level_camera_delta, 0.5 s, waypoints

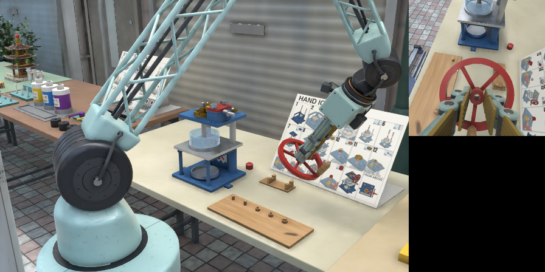R 287 494 1182, -41 83 39, 69 0 72, 27. Base. Camera 686, -1 35 94, 100 3 0

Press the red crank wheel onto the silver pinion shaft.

R398432569560499562473 B500500500
